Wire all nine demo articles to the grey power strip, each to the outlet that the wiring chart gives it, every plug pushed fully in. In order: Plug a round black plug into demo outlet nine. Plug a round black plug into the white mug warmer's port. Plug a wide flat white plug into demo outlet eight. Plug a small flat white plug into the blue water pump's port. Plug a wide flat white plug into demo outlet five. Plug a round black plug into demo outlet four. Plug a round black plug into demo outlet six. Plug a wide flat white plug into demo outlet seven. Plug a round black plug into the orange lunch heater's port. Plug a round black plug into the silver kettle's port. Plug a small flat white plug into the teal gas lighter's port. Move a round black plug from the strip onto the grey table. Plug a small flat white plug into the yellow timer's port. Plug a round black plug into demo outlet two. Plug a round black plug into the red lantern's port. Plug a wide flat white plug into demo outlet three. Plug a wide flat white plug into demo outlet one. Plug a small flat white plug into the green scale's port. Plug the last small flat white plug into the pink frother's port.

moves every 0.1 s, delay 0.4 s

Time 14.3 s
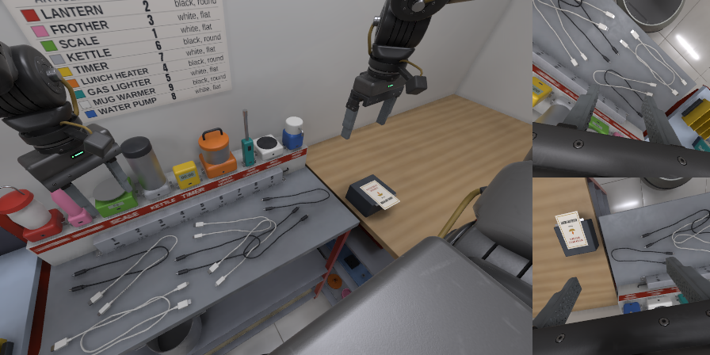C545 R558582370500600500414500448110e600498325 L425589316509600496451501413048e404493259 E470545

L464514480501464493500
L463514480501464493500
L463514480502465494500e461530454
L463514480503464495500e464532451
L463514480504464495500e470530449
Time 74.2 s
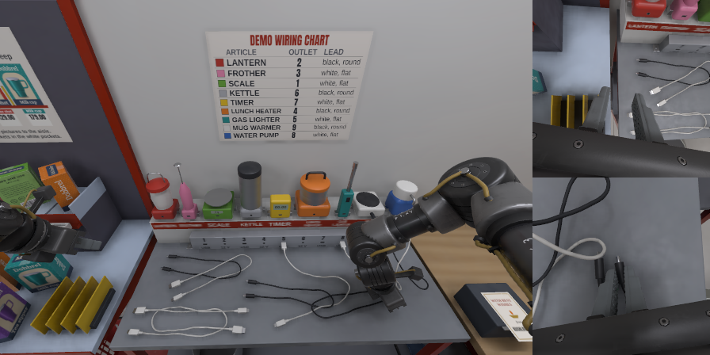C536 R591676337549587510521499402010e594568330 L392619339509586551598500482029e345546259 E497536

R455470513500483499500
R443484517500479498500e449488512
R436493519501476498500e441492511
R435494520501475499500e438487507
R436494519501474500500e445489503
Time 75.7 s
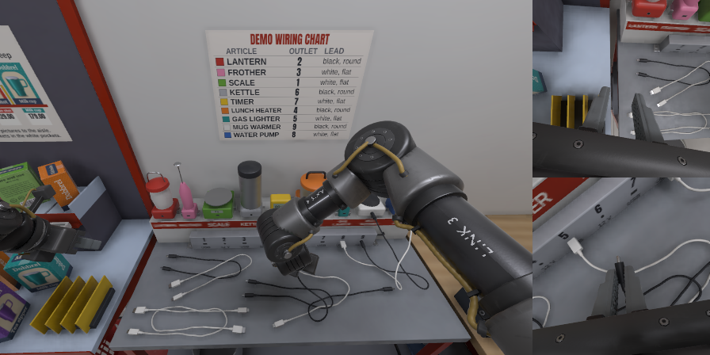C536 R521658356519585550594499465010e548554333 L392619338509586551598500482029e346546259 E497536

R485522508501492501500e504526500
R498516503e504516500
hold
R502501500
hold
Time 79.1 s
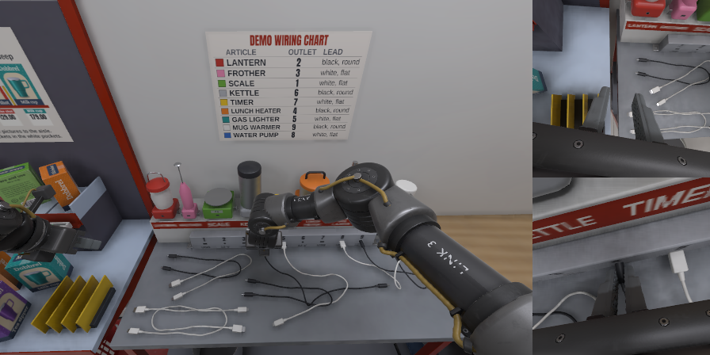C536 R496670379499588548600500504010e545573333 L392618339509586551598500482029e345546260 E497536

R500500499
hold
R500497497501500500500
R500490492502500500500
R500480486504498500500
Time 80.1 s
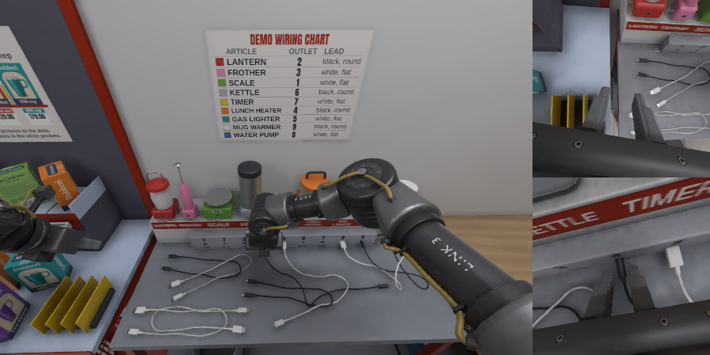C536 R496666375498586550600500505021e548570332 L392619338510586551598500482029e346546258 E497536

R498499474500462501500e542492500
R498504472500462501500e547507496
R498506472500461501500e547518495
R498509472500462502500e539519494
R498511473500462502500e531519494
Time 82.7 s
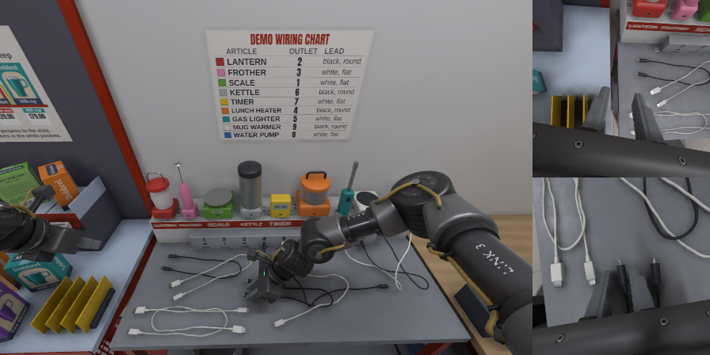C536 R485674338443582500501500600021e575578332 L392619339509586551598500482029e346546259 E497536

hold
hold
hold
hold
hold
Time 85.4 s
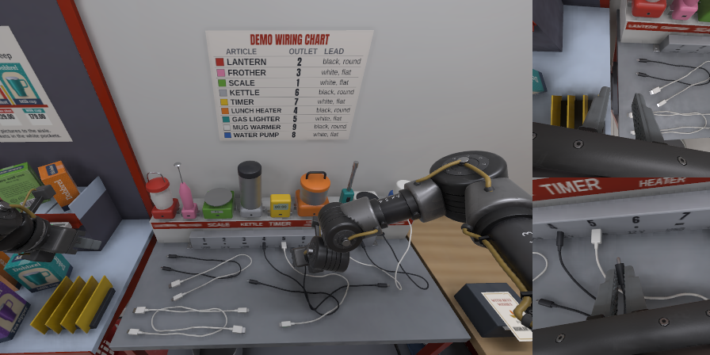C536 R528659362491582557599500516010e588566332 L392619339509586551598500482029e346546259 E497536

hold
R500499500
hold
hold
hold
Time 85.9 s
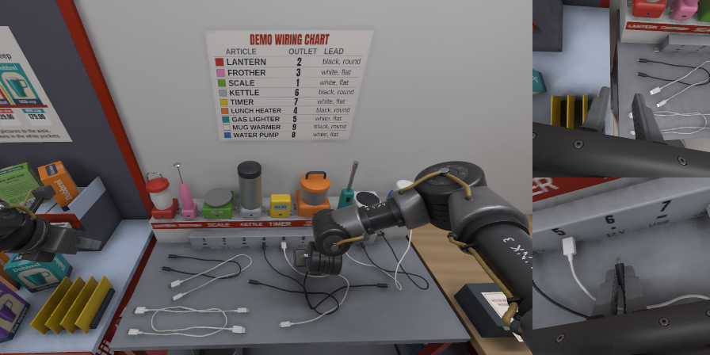C536 R532667365498582557600500504010e584572332 L392619338509586551598500482029e345546258 E497536

R500504510
R500507521
R500508525
R500506523
R500503518
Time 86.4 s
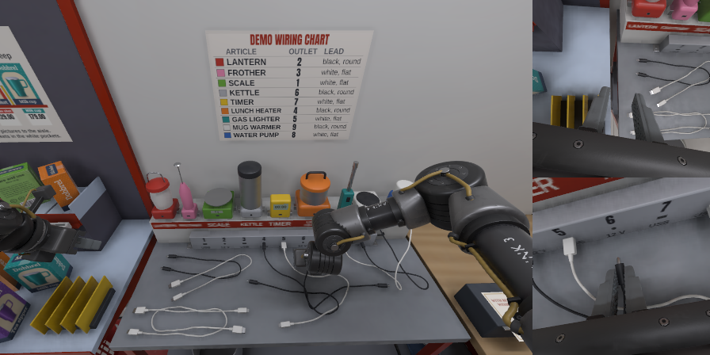C536 R532667365498582557600500504010e584572332 L392619338509586551598500482029e345546258 E497536

R500501514
R500500510
R499500508
R500500509501501500500
R500500511
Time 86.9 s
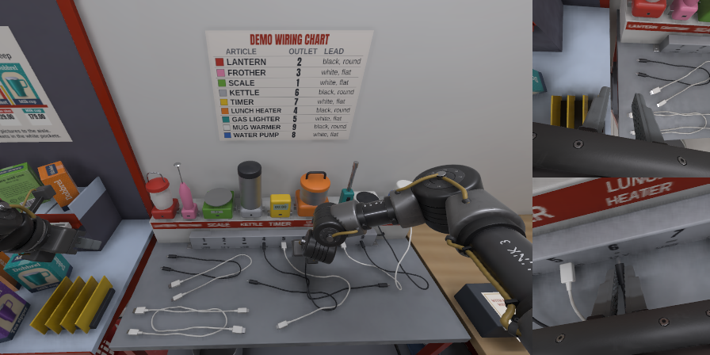C536 R531670376498582557600499504010e583573332 L392619338509586551598500482029e345546258 E497536

R500500513
R500500514
R500500512 L500501502
hold
hold
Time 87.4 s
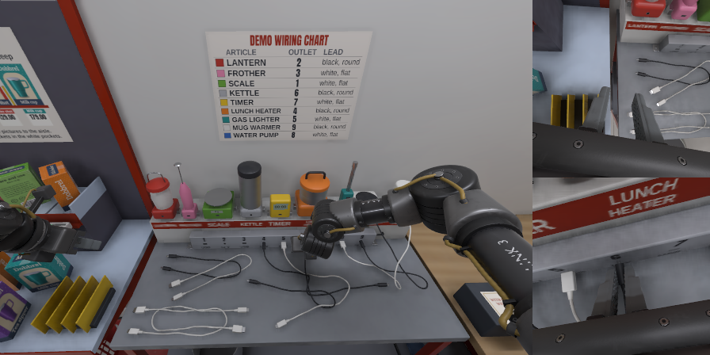C536 R531670379498583556600499504010e582574333 L392618339509586551598500482029e345546259 E497536

hold
hold
R500499505501500500500
R500499501501500500511
R500499500
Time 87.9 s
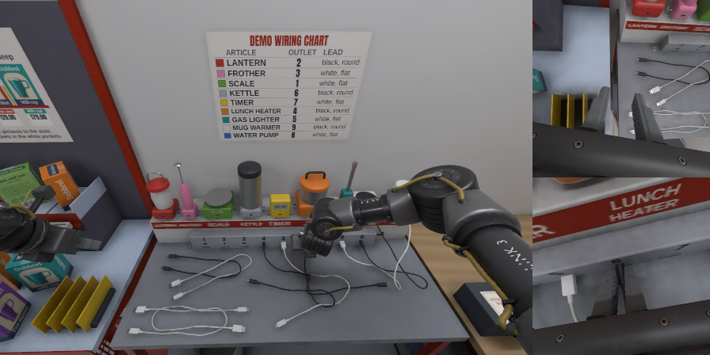C536 R531670380498583556600499504010e582574333 L392618339509586551598500482029e345546260 E497536

R500499500501500500500
hold
R500498497e498496501
R500490493
R501479487
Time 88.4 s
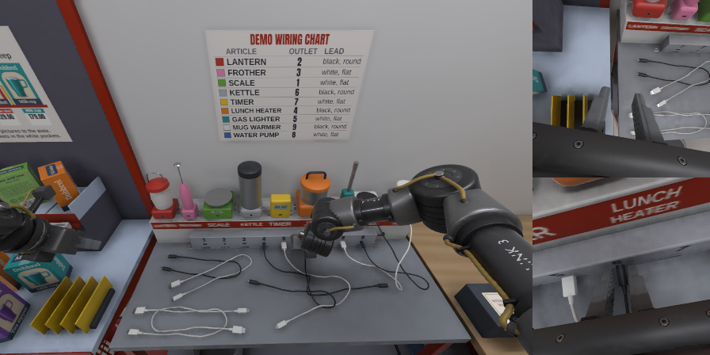C536 R531670379499583556600499503021e582573332 L392619338509586551598500482029e345546258 E497536

R505463481
R511451476499499500500
R522443478499497500500e530455493
R534444482499496500500
R546452483499495500500
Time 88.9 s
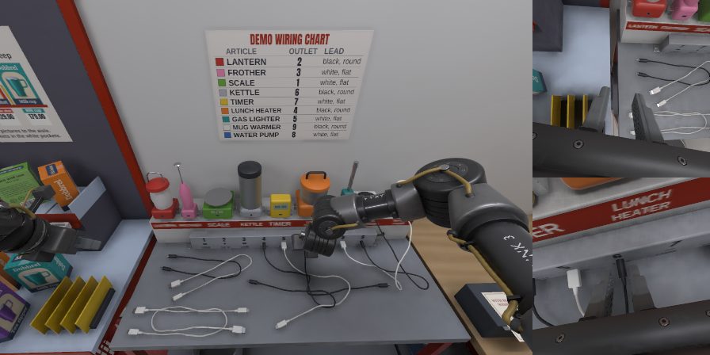C536 R531664376498583556600499504021e583570332 L392619338509586551598500482029e345546258 E497536

R555460482498494500500
R560468480498493500500
R562471479498492500500
R563474478498492499500e571491439
R562474478498492500500e565496433
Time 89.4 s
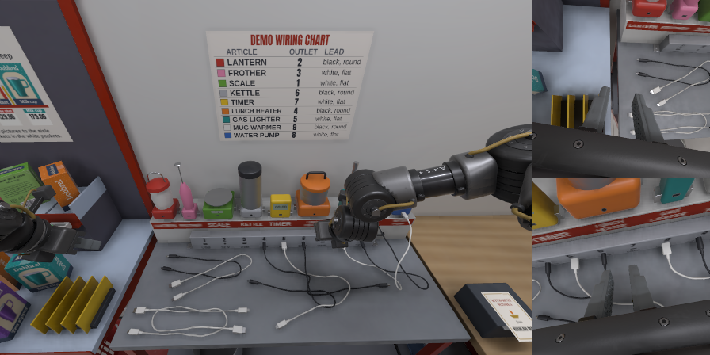C536 R546639366495583555600500510021e601551327 L392619338510586551598500482029e346546259 E497536

R560475479498492500500e556501431
R557477480499493500500e547506432
R546482484499494500500
R532487489499496500500
R516493495
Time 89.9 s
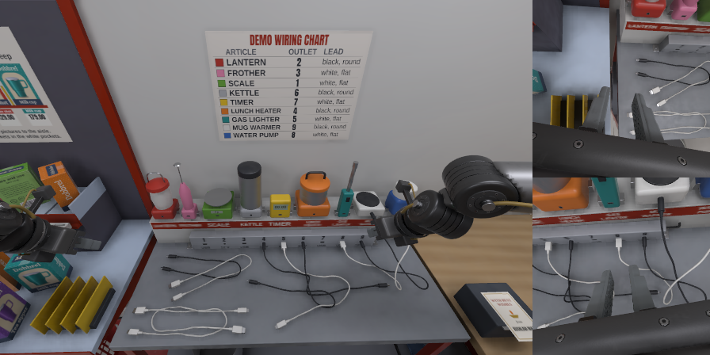C536 R576625356488585551597500523021e635546301 L392619338510586551598500482029e345547258 E497536

R505498499
R500500501
hold
hold
B500500505
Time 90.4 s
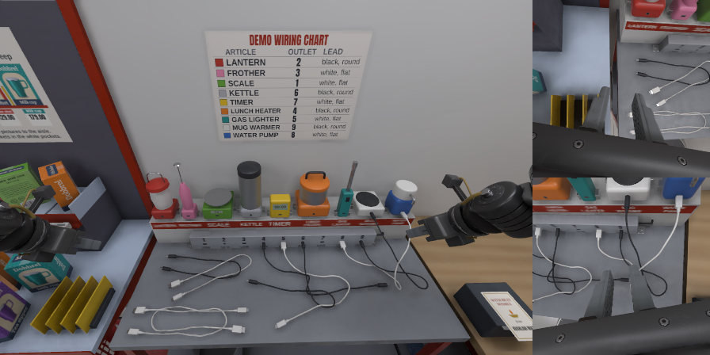C536 R593618350484585549595500530021e651549278 L392618339509586551598500482029e345546259 E497536

B500500519
B500500538
R497500501 L497501499 B500500553
R496499501 B500500559
B500500557
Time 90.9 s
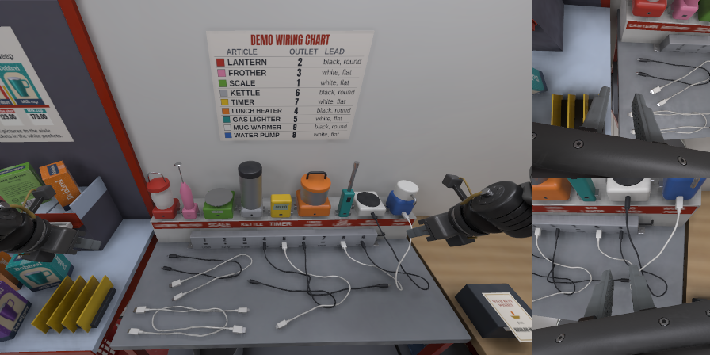C536 R594618351484586549595500530021e651549278 L392619338509586551598500482029e345546259 E497536

B500500546
B500500527
R503501499
R504501499 L503499502
hold
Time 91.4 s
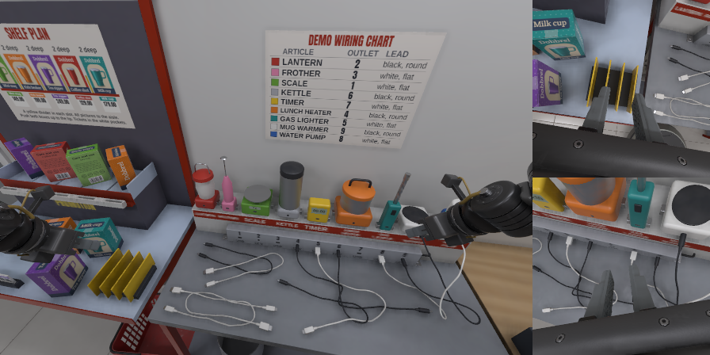C536 R594618351484586549595500530021e652548275 L392619338510586551598500482029e347547261 E497536

hold
hold
R487502501500496500507
R474505502500491500500
R456510505501485500500
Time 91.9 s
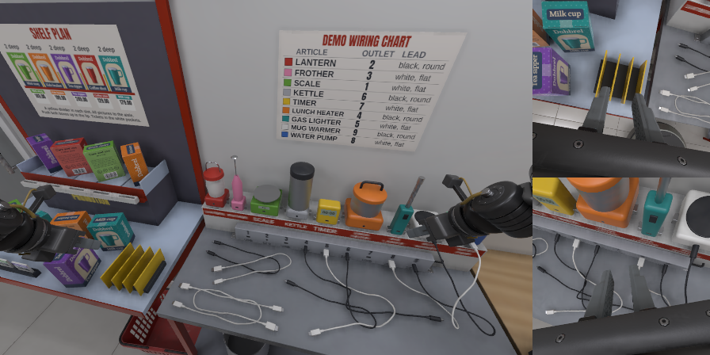C536 R594619350484586549595500530021e650549278 L392619339509586551598500482029e345546259 E497536

R443513506501480500500
R433514507501477501500e472495544
R430514507501476501500e468498546
R428514507501476501500e463502548
R429514506501476501500e461506546
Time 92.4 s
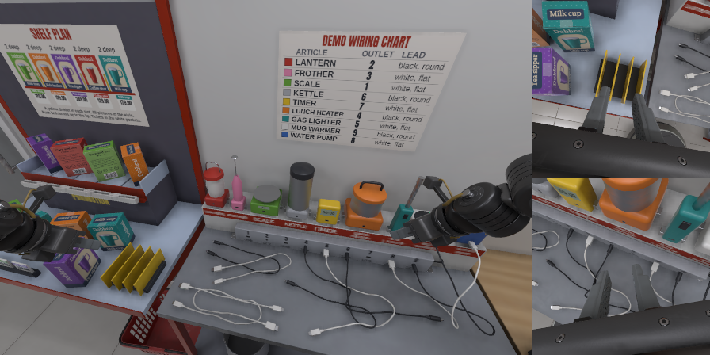C536 R582621352478585547590500543028e648548284 L392619339509586551598500482029e345546259 E497536

R430514507501476502500e458506543
R430515507501476502500
R430515507501476501500
R429514507500476501500
R429514507500476502500
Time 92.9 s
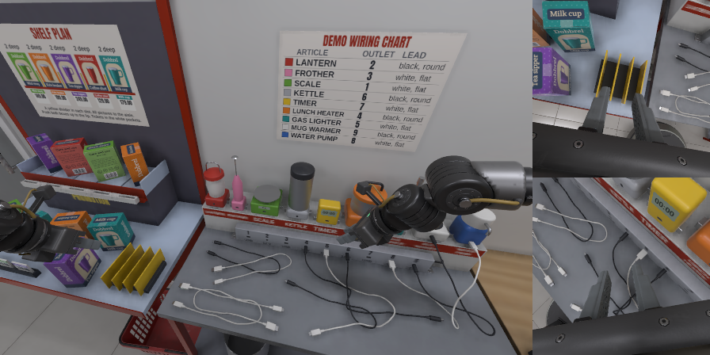C536 R547628355460585535566499575028e631548306 L392619339509586551598500482029e345546259 E497536

R430515507501476502500e439511530
R430517507501476502500e437514526
R432521508501476501500e431517522
R435530507500478501500e430524517
R439535507500480501500
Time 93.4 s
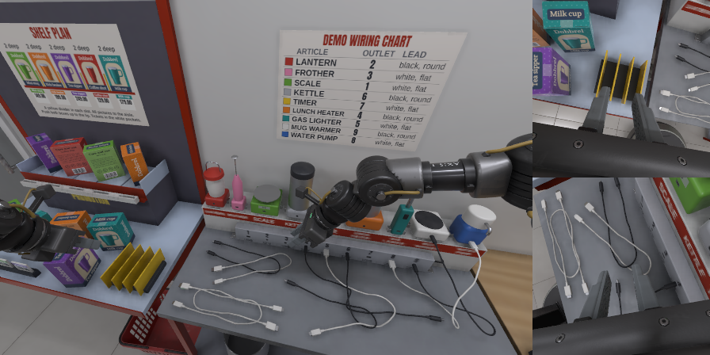C536 R513636357448584516530501595028e606553325 L392619339509586551598500482029e346546259 E497536

R445544505500481501500
R452545505501483501500
R464539504501488501500
R476528503501492501500
R489515502
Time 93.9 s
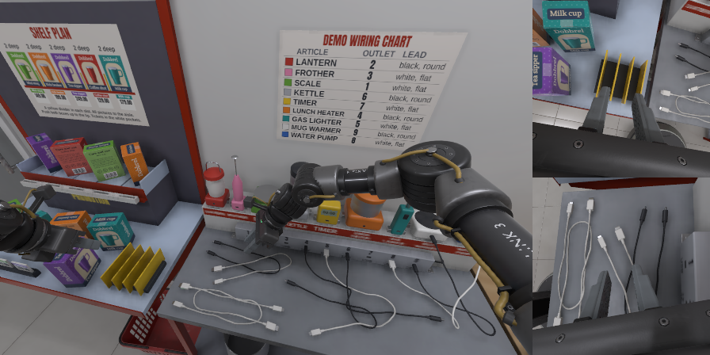C536 R484648360444583497496501600028e573563334 L392619339509586551598500482029e346546259 E497536

R497506501
hold
R501500501500500500500
hold
R500500500
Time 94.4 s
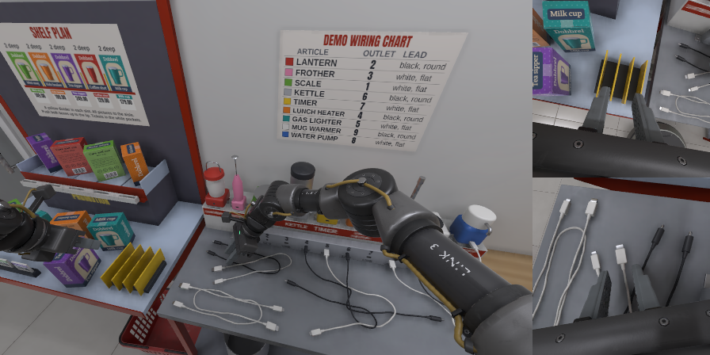C536 R467664361444582486476500597028e549576332 L392619339509586551598500482029e346546259 E497536

R496503498
R490507497
R484513495500501500500
R480518495
R482519496
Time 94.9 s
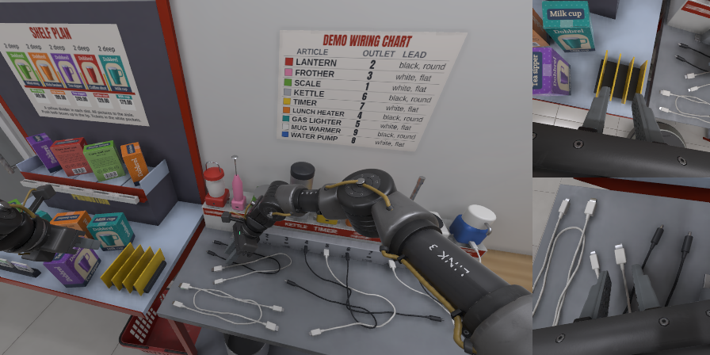C536 R467664361444582486476500597028e548576332 L392619339510586551598500482029e346546259 E497536

R488516497500501500500
R495512499
R499511500
R500509499
hold
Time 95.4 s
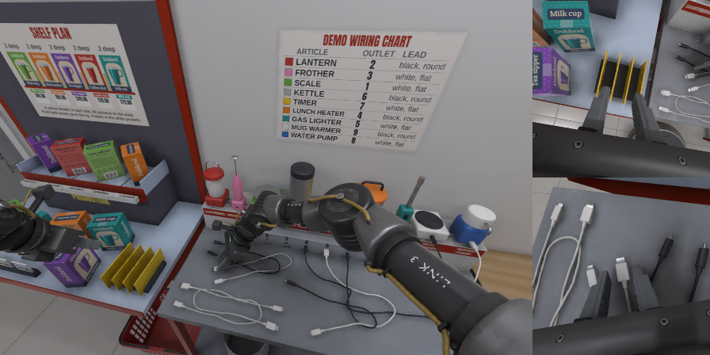C536 R459672359444582486477500597028e540582329 L392619339509586551598500482029e346546259 E497536

R500501500 L500500500
hold
R501499500501500500472
hold
R500500500500500500500
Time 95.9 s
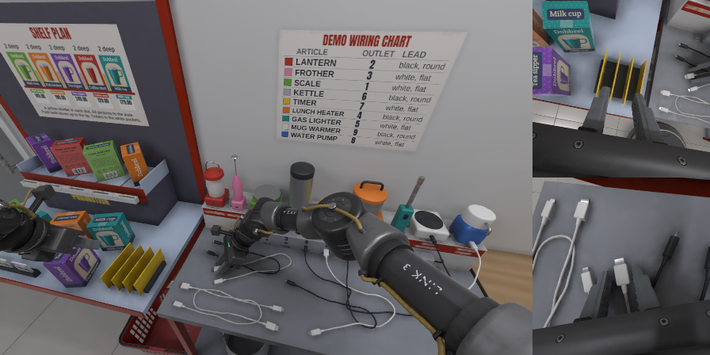C536 R458676359444582487478500597028e536586327 L392619339509586551598500482029e345546259 E497536

hold
R500500500
hold
hold
hold
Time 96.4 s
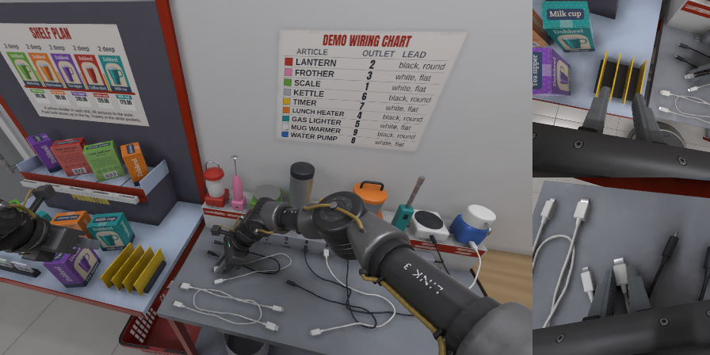C536 R458676359444582487478500597016e537586327 L392618339509586551598500482029e345546259 E497536

R500488500
R503476500500501500500
R519465499500508500500
R538464496500515500500
R557471495500523501500
R567484494499527501500
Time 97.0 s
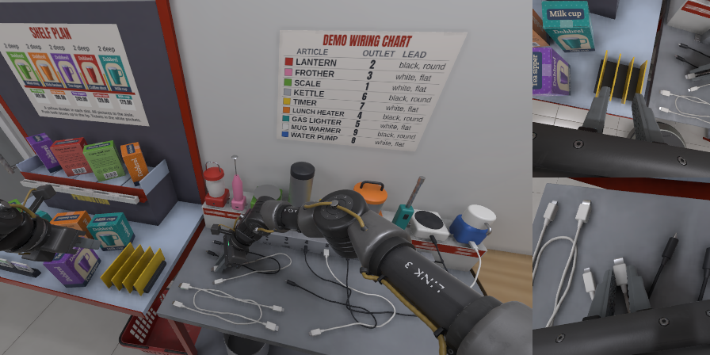C536 R458673359444582488478500598016e537585327 L392619339509586551598500482029e346546259 E497536

R573493494499529500500
R573495494500530500500e575495489
R571495493500531500500
R571496493500532500500
R572497493499532500500
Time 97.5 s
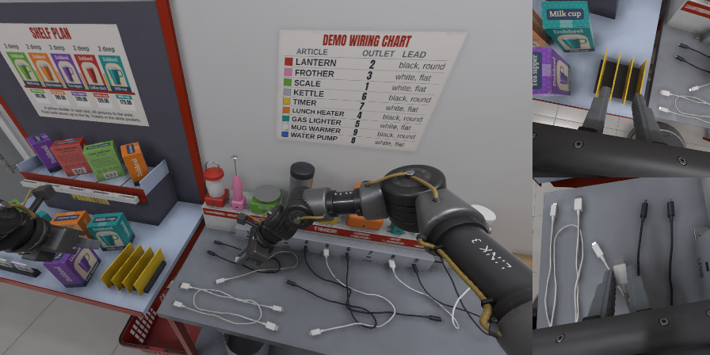C536 R481660358443582507511500599016e568574333 L392618339510586551598500482029e345546259 E497536

R573498493500533500500
R573499493500534500500e547498475
R572500493500534499500e539496477
R571500494500535499500e532495479
R571501493500536499500e526495481
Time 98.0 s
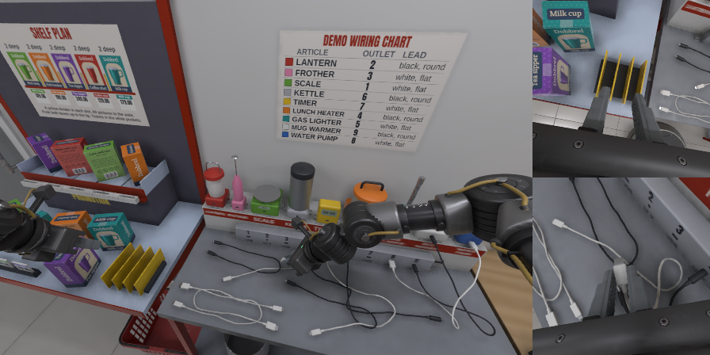C536 R513658355452582532556500583016e603573326 L392619339510586551598500482029e346546259 E497536

R572501493500537500500e522491484
R572503493499537500500e517491488
R570507495499536499500
R564514496499533499500
R544521500500522498500
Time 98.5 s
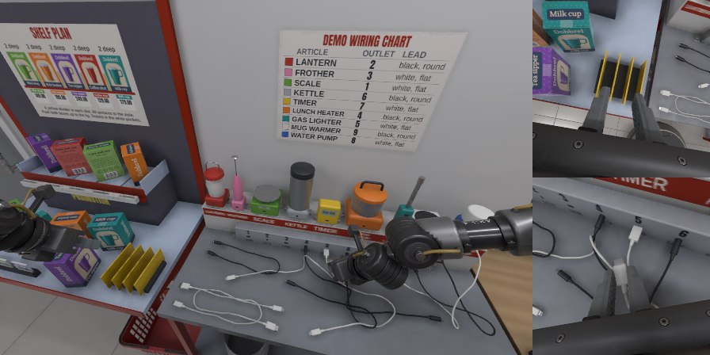C536 R552658352481582555595500532016e623572314 L392619339510586551598500482029e346546259 E497536

R521525502500511499500
R506519503500503499500
hold
R500501500
hold
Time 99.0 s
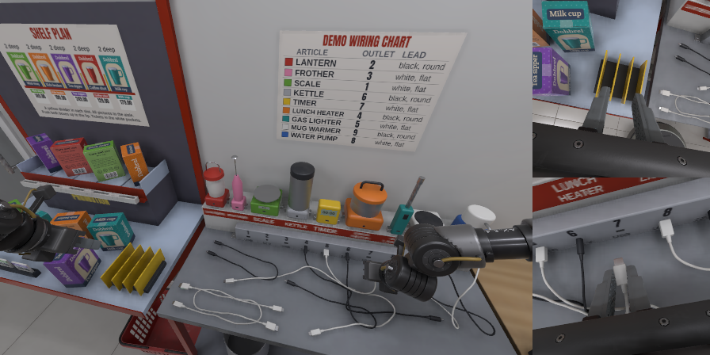C536 R580663350510582557598500482016e630571308 L392619339509586551598500482029e345546259 E497536

hold
hold
hold
R499500500
hold
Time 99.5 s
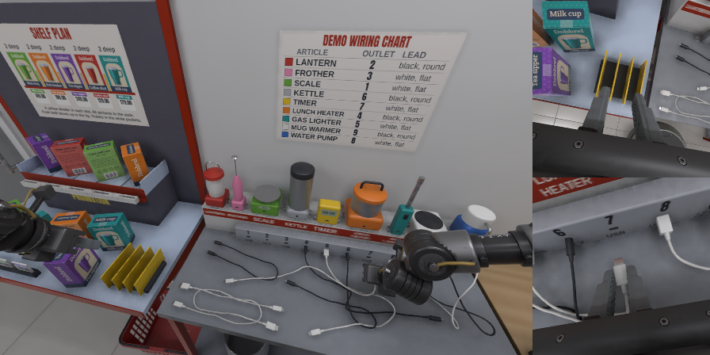C536 R581667351511582557598500481016e629575308 L392619339509586551598500482029e345546259 E497536

R499500500
hold
hold
R503503511
R505506521
R506507526
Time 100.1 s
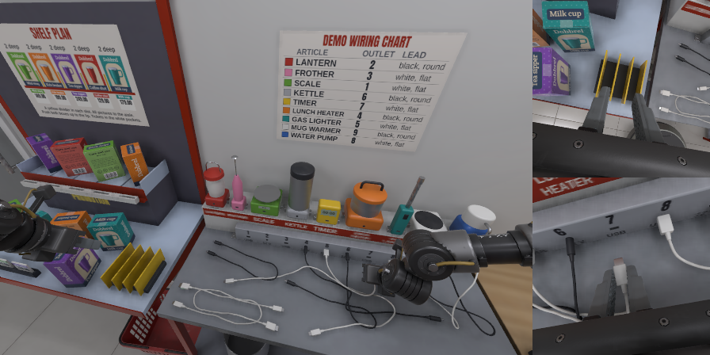C536 R581667351511582557598500481016e629575308 L392619339509586551598500482029e345546259 E497536

R505504523e498498503
R504502518
R502500513
R502500509
R502499509
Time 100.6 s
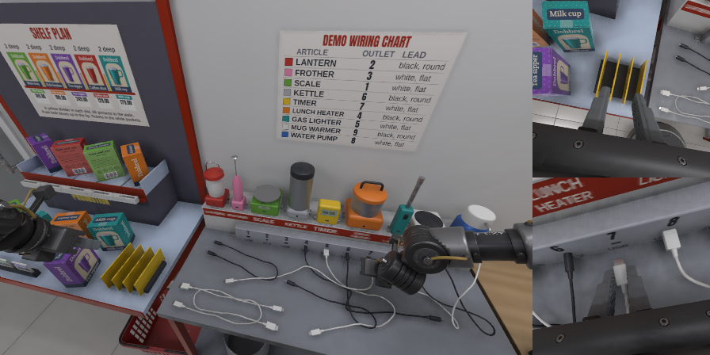C536 R582669358511582556598500481016e629575308 L392619339509586551598500482029e345546259 E497536

R502499510
R502500512
R502500513
R503500515
R501500512
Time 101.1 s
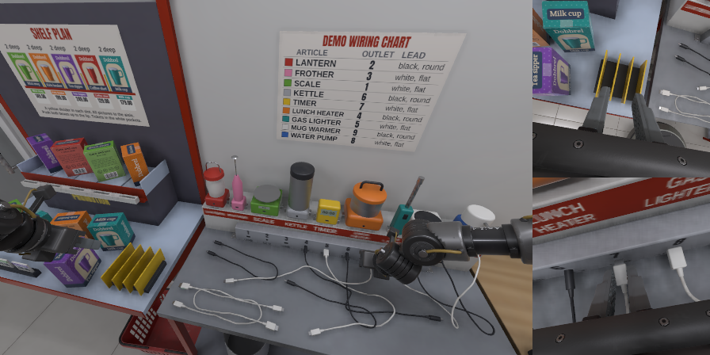C536 R584670364511582556598500481016e628575310 L392619339509586551598500482029e345546259 E497536

hold
hold
L500501503
hold
R501500509502500500500
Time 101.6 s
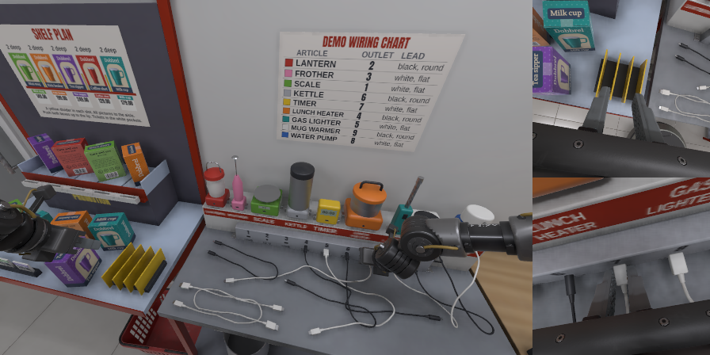C536 R584670366511583555598500481016e627575312 L392618339510586551598500482029e346546260 E497536

R500500503501500500500
R499500501500500500511
R500500500 L501501503
R499500501
hold
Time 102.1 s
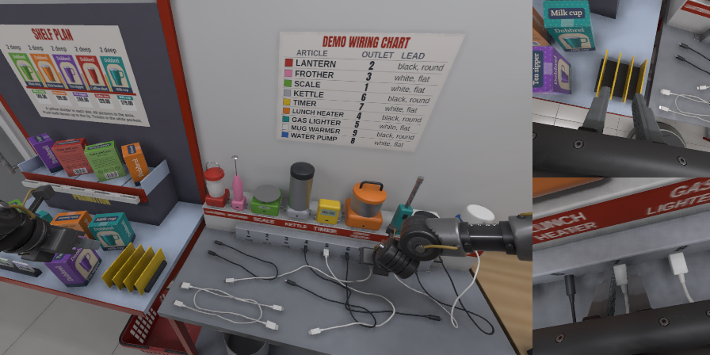C536 R584669366511583555598500481016e627574311 L392618339510586551598500482029e345547259 E497536

hold
hold
R500496496
R499488492
R497475485500499500500
